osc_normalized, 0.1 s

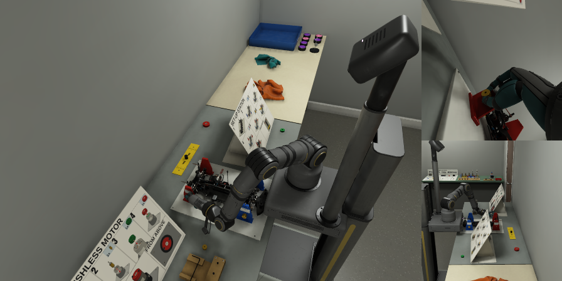R 498 219 48, 62 -47 -63, 71 0 70, 5, tips 13 28 104, 15 52 105, 6 38 53. Base. Camera 74 823 1066, 32 -66 -68, -92 -39 -6

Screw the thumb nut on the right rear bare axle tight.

[0.000, 0.000, 0.000, 0.000, 0.000, 0.000, 1.00, 0.000, 0.000, 0.000, 0.000, 0.000, 0.000, 0.000, 0.000, 0.000, 0.000, 0.000, 0.000]
